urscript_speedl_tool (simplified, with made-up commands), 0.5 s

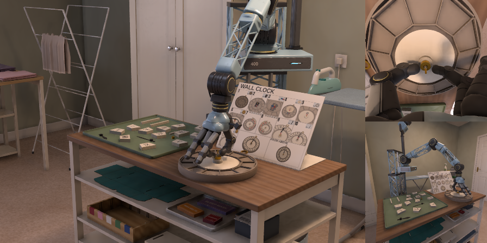R 131 653 1916, -4 100 -2, -75 -4 -66, 26, tips 0 -26 158, 30 125 157, 0 23 160, -30 125 157. Base. Camera 708, 0 26 97, 100 0 0

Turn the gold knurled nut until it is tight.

speedl(in_tool([0.002, -0.002, 0.000, -0.01, 0.07, -1.78]), a=5)
rq_move(210)
set_thumb([0.000, 0.000, 0.000])
set_index([0.000, 0.000, 0.000])
set_middle([0.000, 0.000, 0.000])
set_ring([0.000, 0.000, 0.000])
set_base([0.000, 0.000, 0.000])
